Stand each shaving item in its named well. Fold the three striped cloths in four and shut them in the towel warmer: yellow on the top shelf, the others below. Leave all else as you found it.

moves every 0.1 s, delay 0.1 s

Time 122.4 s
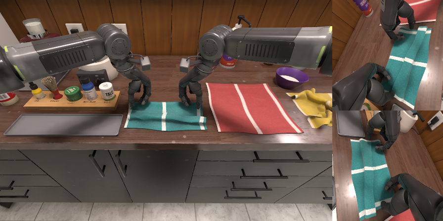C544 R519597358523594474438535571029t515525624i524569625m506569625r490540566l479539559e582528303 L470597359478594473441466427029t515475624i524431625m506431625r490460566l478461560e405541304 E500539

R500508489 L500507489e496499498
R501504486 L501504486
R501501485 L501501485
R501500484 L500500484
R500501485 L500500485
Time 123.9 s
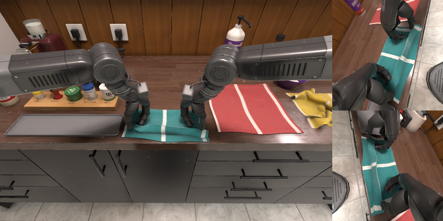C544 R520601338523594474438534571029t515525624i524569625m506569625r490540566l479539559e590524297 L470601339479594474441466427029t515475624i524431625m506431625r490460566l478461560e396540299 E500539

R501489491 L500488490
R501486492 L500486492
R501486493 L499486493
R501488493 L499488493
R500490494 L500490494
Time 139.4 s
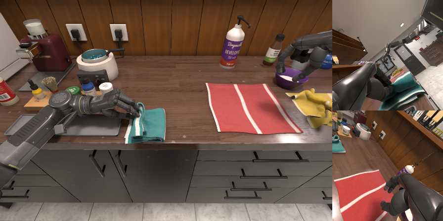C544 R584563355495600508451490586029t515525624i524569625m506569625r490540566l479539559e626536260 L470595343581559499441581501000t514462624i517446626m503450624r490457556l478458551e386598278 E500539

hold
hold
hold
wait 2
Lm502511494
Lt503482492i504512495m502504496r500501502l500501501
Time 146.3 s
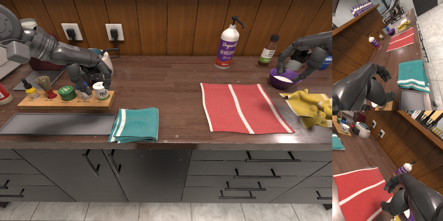C544 R585562355495600508450490586029t515525624i524569625m506569625r490540566l479539559e625536260 L446570348509599506417510445034t515478624i524429625m507429626r490460566l479461559e374558282 E500539

B496445499
B496441500
B495437500
B495436500
B495436499
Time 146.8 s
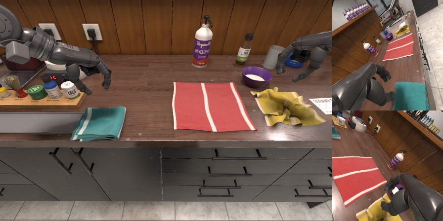C544 R584563355495600508451490586029t515525624i524569625m506569625r490540566l479539559e623536260 L445570348508599506417510445034t515478624i524429625m507429626r490460566l479461559e371558282 E500539

B496439499
B496443499
B496448500
B497456500
B498465500
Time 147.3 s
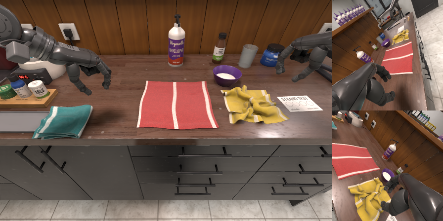C544 R584563355495600508451490586029t515525624i524569625m506569625r490540566l479539559e623536260 L445570348508600506417510445034t515478624i524429625m507429626r490460566l479461559e371558281 E500539

B498475499
B499486500
hold
hold
R498498499
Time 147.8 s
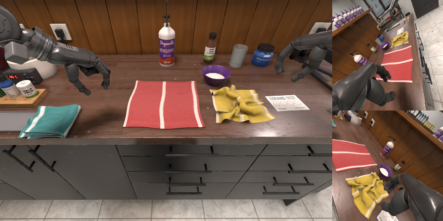C544 R583563355495600508450490586029t515525624i524569625m506569625r490540566l479539559e625535260 L445570348508600506417510445034t515478624i524429625m507429626r490460566l479461559e373558281 E500539

hold
hold
hold
hold
hold
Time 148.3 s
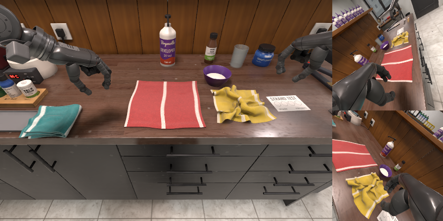C544 R584563355495600508451490586029t515525624i524569625m506569625r490540566l479539559e626536260 L445570348508600506417510445034t515478624i524429625m507429626r490460566l479461559e374558281 E500539

R492499503500501500500t500502500i500499500m500499500 L502500505500498500500t500498500i500502500m500503500
R485501508499502500500t501506499i500498500m500497499 L505501511499496500500t500496499m500503499
R476502513499503499500t500501500i500499500m500499500 L509503517499493501500t501487498i499506499m499506498r500500498l500500498
R471504517499503499500 L510504522499492501500t500499500i500501500m500501500r500499500l500501500
R466504519499504499500 L512504526499490501500t501491498i499505499m500505499r500500499l500500499
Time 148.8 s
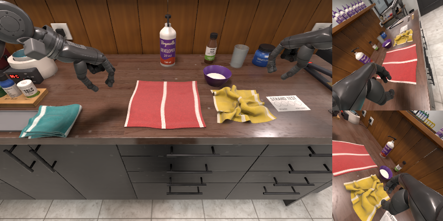C544 R577564359496600507453492588024t515528624i524567625m506567625r490540566l479539559e623533264 L448571353507600505421508439022t516470623i524433625m506434624r490460565l479461558e377558285 E500539

R463504521498504499500e478483528 L514504528499489501500t499504501i500500501m500499501r500500501l500500501
R461503522498505499500e474482530 L515504529499489502500
R461503522499505499500e472484530 L515504530499489502500
R461504522499505499500e471487529 L515505530499488502500
R461505522499504499500e468488530 L515505530499488501500
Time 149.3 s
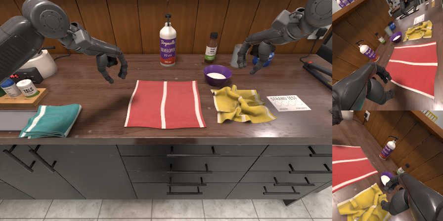C544 R559566370498600504460495592026t515526624i524567625m506567625r490540566l479539559e612525278 L455574368504600503434504425025t515473624i523433626m506433625r490460566l479461559e387556295 E500539

R461504523499504499500e466492530 L515504530499488501500
R461504522499505499500e464493528 L514505530499489501500
R461505522498505500500e461495528 L515505530499489502500
R462505523499505500500 L514506530500489502500
R466510525499504499500 L513509529500490501500
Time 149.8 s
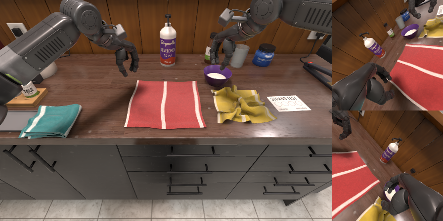C544 R539569382499600500467499595026t515526624i524567625m506567625r490540566l479539559e595521292 L463577384501600500450500413025t515473624i523433626m506433625r490460566l479461559e402554304 E500539

R471514527 L510513528500491500500
R476520529 L510515528500491500500
R480523531 L509516528501491500500
R483525531 L509517527501492500500
R484527529 L508519525501493500500
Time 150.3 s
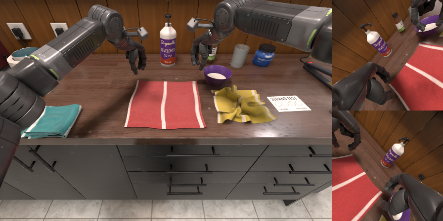C544 R526579397500600499470501595026t515526624i524567625m506567625r490540566l479539559e576528305 L468585399501600499464500407025t515473624i523433626m506433625r490460566l479461559e418554310 E500539

R488533520e471526514 L506525517501495501500
R493537511 L503529509501497501500
R498535503 L501528503
R499531500 L501523500
R501523499 L500516498
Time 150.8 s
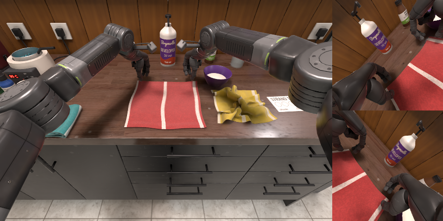C544 R522596404500600500470500595026t515526624i524567625m506567625r490540566l479539559e564540311 L470598406500600500470500404025t515473624i523433626m506433625r490460566l479461559e428558312 E500539

R500515498 L500511498
R500507498 L499505499
hold
L500499498
hold
hold
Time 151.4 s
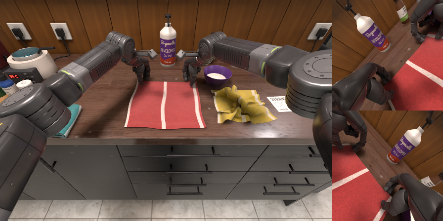C544 R522602405500600500470500595026t515526624i524567625m506567625r490540566l479539559e565544312 L470603406500600500470500405025t515473624i523433626m506433625r490460566l479461559e427561312 E500539

R500499498
R500501498 L500501498
R501502499 L500502498
R500502499 L500502499
R500502499 L500501499
R500502498 L500502498
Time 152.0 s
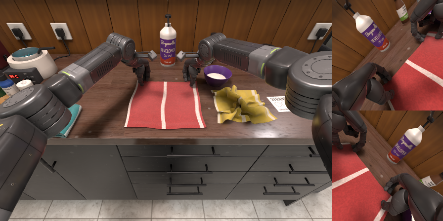C544 R522603405500600500470500595026t515526624i524567625m506567625r490540566l479539559e565544312 L470604406500600500470500404025t515473624i523433626m506433625r490460566l479461559e427562312 E500539

R500502498 L500502498
R500502498 L500502498
R500503498 L500503499i500500499
R500503498
Lm500499500
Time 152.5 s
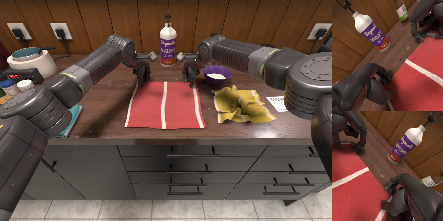C544 R522604405500600500470500595026t515527624i524567625m506567625r490540566l479539559e565545312 L470605406500600500470500405025t515473624i523433625m506433625r490460566l479461559e428563313 E500539

R500503499t501499500
Lt501501500i500499500
Ri500500501
hold
Rt501501500i500498500m500498500 Lt500499501i500501501m500502501
Rt500504501i500494500m500496501 Lt500496500i500503500m500504500
Rt500504500m500496500 Li500504500m500505500
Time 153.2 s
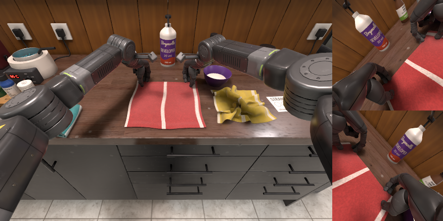C544 R522604405500600501470499595025t515527624i524566626m506566625r490540566l479539559e564545313 L470605406500600500470500405025t515473624i523433625m506434625r490460566l479461559e428563313 E500539

Rt500505500i500494500m500495500 Lt500494500i500505500m500505500
Rt500506500i500494500m500495500 Lm500505500
Ri500494500m500495500 L499503499t500496500i500504500m500505500
Rt500505500i500493500m500495500 Lt501494500i500505500m500505500
Rt501506500i500493500m500495500 L499503499i500505500m500505500
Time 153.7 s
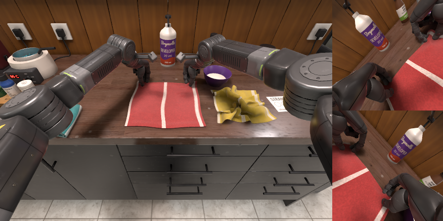C544 R521604405500600500470499595011t514532625i524557626m506559625r490540566l479539559e564545313 L470605406500600500470500405014t515469625i524439625m506441626r490460566l479461559e428563313 E500539

Rt501507500i500492499m500495500 Lt500493500i500505500m500506500
Rt500507499i499492498m500494500 L499503499t500498499i500506499m500506499
Rt500508499m500494499 Li500506500m500507499
Rt500503499m500493499 L499503499i500506500m500507499
Rt500505498i499498499m499495499 Li500506500m500507499
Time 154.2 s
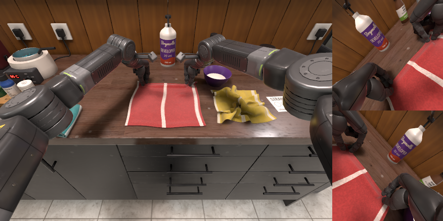C544 R521604405500600500470500595001t515535626i524549625m507553626r490540566l479539559e564545313 L470604406500600500470500405005t516466625i524446626m507447626r490460566l479461559e428563313 E500539

Rt501516495i498493498m499493497r500500499l500500499 Lt499498500m500502499
R501503498t503527490i496489496m498489494r500500497l500500497 Lt500488497i498506498m499505497r500500499l500500499
Rt504535485i495486493m498486491l501500497 Lt502477492i497509496m498510494r500500497l501500497
Rr500500497 Lt503470487i496513494m498514492
Rr500500497l501501498 Lr500500497l501499497
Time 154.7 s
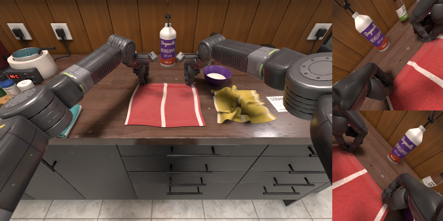C544 R521604405500600500470500595000t515537625i523546624m507551626r490540563l479539557e564545313 L471605406500600500470500405000t516460623i523454624m504451625r490460564l479461557e428563313 E500539

Rl501501498 L498503499t502477489r500500497l501500498
Ri496490495r500500497l500500498 Lr500500497l500500498
Rl500500498 Lr500500497l500500498
Rr500501497l500500498 Lt502477489r500500497l500500498
Rt503532485l500501498 Li496513494l500499498
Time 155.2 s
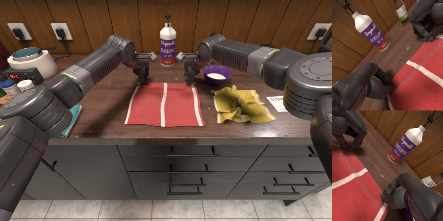C544 R521604405500600500470500595000t515539625i523542623m508551626r490540559l479540554e564545313 L470605406500600500470500405000t516458623i523452625m506452625r490460560l479460554e428563313 E500539

R501504499 Lr500499498l500499498
Rr500501499l500501499 Lm498513492
Rl500501499 Lt502477489i494511495m498514493r499499499l500499499
R501503499r500501499 Lm498514492r499499499
Rr500501499 Ll500499499
L499503499t502477489r500499499
Rr499501499 Lr500499499
Lr500498499
hold
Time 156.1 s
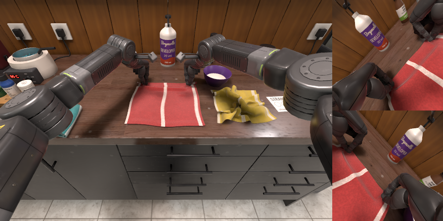C544 R521604405500600500470500595000t515539625i524542623m508551625r490543556l478542551e564545313 L470605406500600500470500405000t516457623i526454624m506453625r490457556l478458551e428563313 E500539

hold
R501499498 L499499498
R501494497 L499494497
R501487494501501500500 L498486494501499499500
R501480491503501501500m497485492 L498480491503499499500
R501478488505501502500t504530486 L499478487505499498500
R500482485507500502500 L500482485507500498500
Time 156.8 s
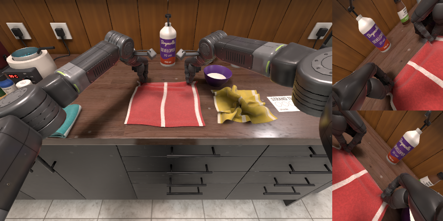C544 R522600403499600502471498596000t514541624i524543623m507552626r489543556l478542551e568541310 L470600404501600502471502404000t516456622i526454624m506454624r490457556l478458551e424562311 E500539

R500485485508500502500 L499485485508500497500
R500486486508500502500 L499487486507500497500
R500487488507500502500e512484491 L499488488506500498500
R500490489505500502500e510488492 L500490489505500498500
R500493491504500502500t504522489 L500492491504500499500
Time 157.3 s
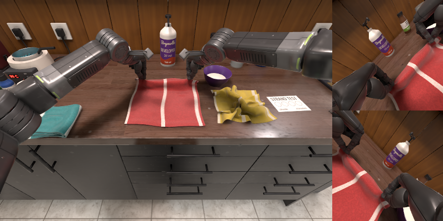C544 R522592397496599515471485595000t514547623i524543623m506550626r489543556l478542551e578531305 L470593398505599514472515405000t516456622i526454624m506454624r490457556l478458551e411563308 E500539

R500494494 L500493494503500499500
R500497496
Rt501502499i499504501m500496498r500500502l501500501
Rr500499503l501499503
Rr500499504l501499503
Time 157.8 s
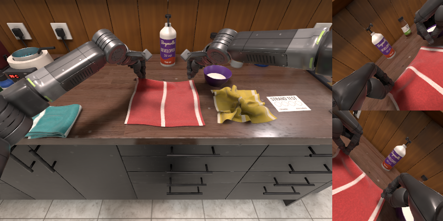C544 R521590395494598518472481594000t514547623i524545624m506551626r490543556l478542551e580529304 L470590396506598519472520406000t516456622i526454624m506454624r490457556l478458551e408563307 E500539

Rt503513494i498495497m499490494r500501499l500500499
Rt502507497i499498499m499493496r500501497
Rt501499500i501502501m500497498
R500500500t501496501i501505502m500500499r500499500 L500500500
R500501502499500499500t500488501i503511502m500508500r500499504l501499503 L500502502499500501500
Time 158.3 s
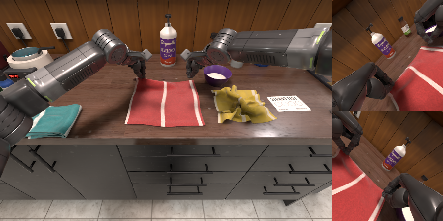C544 R521590395494598518472481594000t513547622i524547624m505552626r490543556l478541551e580529304 L470591396506598518472519406000t516456622i526454624m506454624r490457556l478458551e408563307 E500539

R499503506497500499500t500479502i502521502m500517501r500497505 L500505505497500501500
R499505510495500498500t500478501i502519501m501518500r500499507l501498506 L500508508495501502500
R499507513493499498500i500513500 L501510511494501502500
R498507513493499498500i498506499l500499504 L501511511494500502500
R499509511494500498500t501498500r500500502 L501511511494500502500
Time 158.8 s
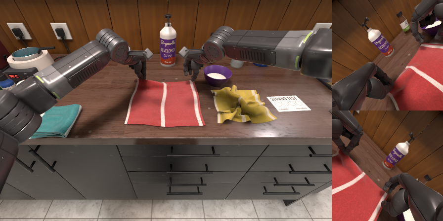C544 R521592399497599512471488595031t514524624i526569626m506571626r490540564l479539557e575533307 L470594399504599512471513405000t516456622i526454624m506454624r490457556l478458551e413563309 E500539

R499511509495500498500 L501511511494500502500
R499513507496500498500t501500501i499500500m501499500 L501511509495500502500
R500513504 L501511506496500502500
R500511502499500500500 L501510503497500501500
R500507500 L501507501
